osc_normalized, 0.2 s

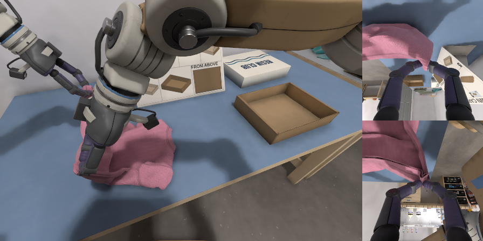R 268 182 984, -21 56 -80, -94 -35 0, 0, tips 0 -9 143, 0 7 143. L 491 267 985, 16 -43 -89, 94 33 1, 0, tips 0 9 144, 0 -6 143. Base. Head 0 45. Camera 117 3 1244, 70 0 -71, 0 -100 0

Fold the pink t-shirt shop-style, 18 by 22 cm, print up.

[-0.028, 0.070, -0.043, 0.064, 0.026, 0.001, 1.00, 0.000, 0.000, 0.000, 0.000, 0.000, 0.000, -0.014, 0.071, -0.046, -0.041, -0.012, -0.001, 1.00, 0.000, 0.000, 0.000, 0.000, 0.000, 0.000, 0.000, 0.000, 0.000, 0.000, 0.000]
